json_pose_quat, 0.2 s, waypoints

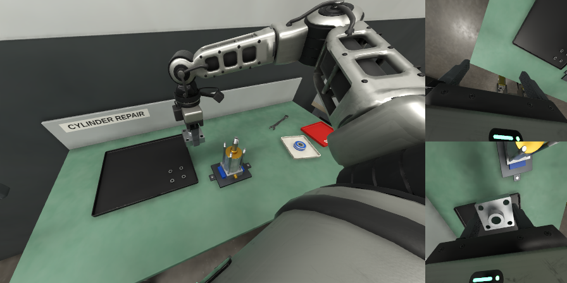R 438 -180 159, -1 0 -100, -98 22 1, 64. L 395 257 253, 0 0 -100, 0 -100 0, 110. Base. Head -33 45. Camera 109 -44 477, 59 -39 -71, -54 -84 0
{"right": {"position": [0.438, -0.180, 0.159], "rotation": [0.004, 0.625, -0.781, -0.002], "gripper": 0.064}, "left": {"position": [0.395, 0.257, 0.253], "rotation": [0.000, -1.000, 0.000, 0.000], "gripper": 0.110}, "base": [0.000, 0.000, 0.000], "head": [-0.575, 0.784]}

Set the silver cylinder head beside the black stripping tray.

{"right": {"position": [0.474, -0.150, 0.122], "rotation": [-0.001, 0.628, -0.779, 0.000], "gripper": 0.054}, "left": {"position": [0.395, 0.256, 0.253]}, "head": [-0.573, 0.784]}
